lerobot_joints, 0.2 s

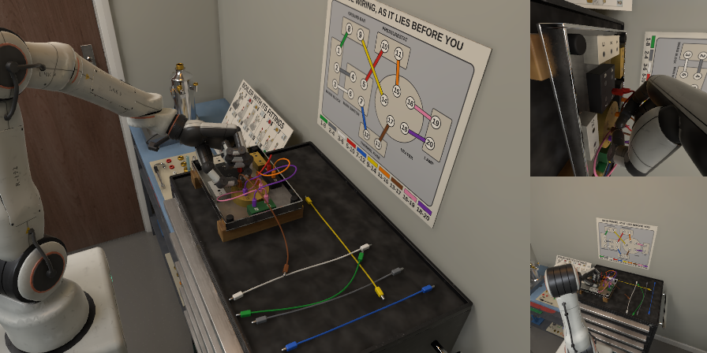R joints -44 6 125 -96 72 39, 535 131 85, 20 -77 -60, 97 25 0, 0, tips 24 53 154, 26 78 157, 10 64 90, -15 61 80, -31 59 73. Torso joints 527. Base. Camera 238 -651 740, 34 72 -60, 91 -42 0
{"j1.pos": -43.6, "j2.pos": 6.2, "j3.pos": 125.4, "j4.pos": -95.7, "j5.pos": 72.1, "j6.pos": 38.8, "grip.pos": 0, "thumb_x.pos": 24.0, "thumb_y.pos": 52.6, "thumb_z.pos": 154.3, "index_x.pos": 26.0, "index_y.pos": 78.2, "index_z.pos": 157.1, "middle_x.pos": 9.6, "middle_y.pos": 63.9, "middle_z.pos": 89.5, "ring_x.pos": -14.7, "ring_y.pos": 61.2, "ring_z.pos": 79.8, "little_x.pos": -31.5, "little_y.pos": 59.2, "little_z.pos": 72.7, "t1.pos": 527.2, "forward.pos": 0.0, "left.pos": 0.0, "turn_left.pos": 0.0}

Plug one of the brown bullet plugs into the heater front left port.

{"j1.pos": -43.6, "j2.pos": 6.4, "j3.pos": 125.5, "j4.pos": -95.8, "j5.pos": 72.0, "j6.pos": 38.9, "grip.pos": 0, "thumb_x.pos": 25.5, "thumb_y.pos": 64.1, "thumb_z.pos": 148.8, "index_x.pos": 28.5, "index_y.pos": 66.2, "index_z.pos": 150.6, "middle_x.pos": 9.5, "middle_y.pos": 64.0, "middle_z.pos": 89.5, "ring_x.pos": -15.0, "ring_y.pos": 61.6, "ring_z.pos": 79.3, "little_x.pos": -30.8, "little_y.pos": 59.2, "little_z.pos": 73.4, "t1.pos": 527.0, "forward.pos": 0.0, "left.pos": 0.0, "turn_left.pos": 0.0}
